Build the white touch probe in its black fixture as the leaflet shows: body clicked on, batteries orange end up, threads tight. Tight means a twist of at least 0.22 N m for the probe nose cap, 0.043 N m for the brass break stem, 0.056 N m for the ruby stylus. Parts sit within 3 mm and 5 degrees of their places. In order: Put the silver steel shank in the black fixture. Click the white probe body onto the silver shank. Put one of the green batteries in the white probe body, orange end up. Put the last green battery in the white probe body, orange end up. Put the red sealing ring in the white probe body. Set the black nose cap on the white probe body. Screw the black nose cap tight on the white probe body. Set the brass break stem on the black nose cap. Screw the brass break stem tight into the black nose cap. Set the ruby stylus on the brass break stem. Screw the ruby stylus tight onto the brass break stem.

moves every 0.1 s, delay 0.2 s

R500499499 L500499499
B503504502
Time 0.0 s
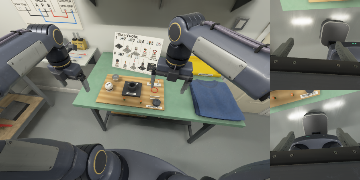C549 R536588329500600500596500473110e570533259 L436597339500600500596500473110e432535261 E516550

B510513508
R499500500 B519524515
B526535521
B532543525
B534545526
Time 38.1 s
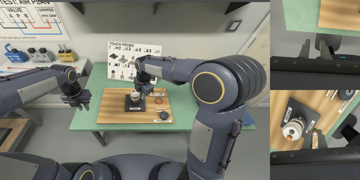C548 R513630355500600500551499414013e545538291 L438626329500600500600500501025e424535259 E500549

R486500522500524500500
R494509512500512500500 L501499499
R499511504
R501506499501501501500
hold
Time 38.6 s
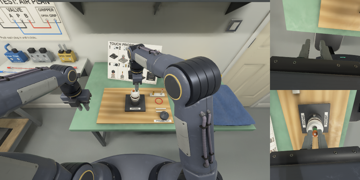C548 R506627367501600499505499400013e534544298 L438626329500600500600500501025e424535259 E500549

R501500499
hold
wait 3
R500500499
R500502499
R501503499
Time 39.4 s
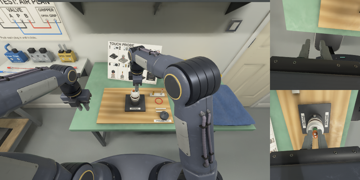C548 R506628367500600500505500400013e534544298 L438625329500600500600500501025e424535259 E500549

R501504499
R501504499
R501505499
R501505499
R501504499
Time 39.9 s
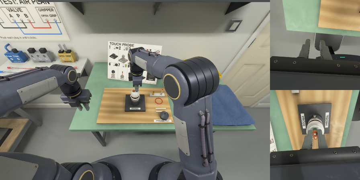C548 R505630367500600500505500400013e533545298 L438625329500600500600500501025e424535259 E500549

R501504499
R501503499
hold
R500500499
hold
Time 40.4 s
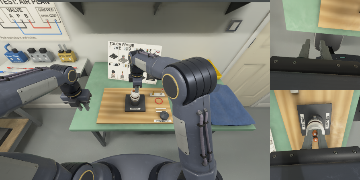C548 R506633367500600500505500400013e533545299 L438625329500600500600500501025e424535259 E500549

hold
R501500499500500500515
R501500499500500500512
hold
hold
R501499499
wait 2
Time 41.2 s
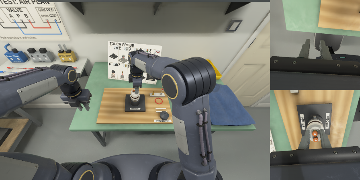C548 R506633367500600500505500400025e533545299 L438625329500600500600500501025e424535259 E500549

hold
R502489499
R507481500500498500500
R523485501500488500500
R539498503500477500540
R548509505500469500540
R548518504500464500540
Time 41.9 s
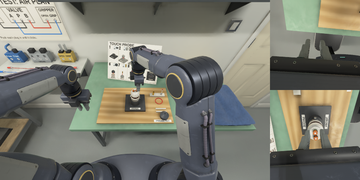C548 R510628367500600500512500401025e536544298 L438626329500600500600500501025e424535259 E500549

R547524504500461500540
R545528504500460500540
R540533503500461500527
R535537502500462500500
R525537501500469500500
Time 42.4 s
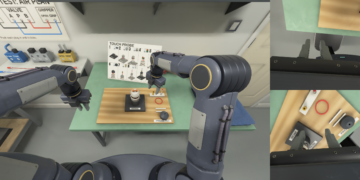C548 R534638370500600500571500429059e552544302 L438625329500600500600500501025e424535259 E500549

R514533501501478500500
R507525500501488500500
R503515499500496500500
R501507499
hold
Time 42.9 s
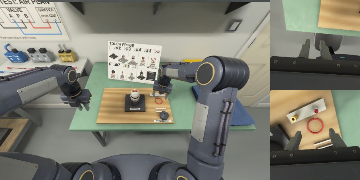C548 R546656371500600500596500471072e560551310 L438625329500600500600500501025e424535259 E500549

hold
hold
R500509499
R500518499
R500520499
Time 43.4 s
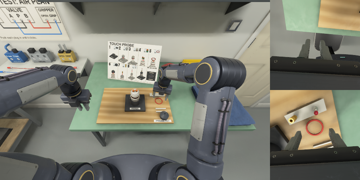C548 R546659371500600500596500472072e560551311 L438625329500600500600500501025e424535259 E500549

R500515499
R500508499
hold
hold
R500499499501500500460
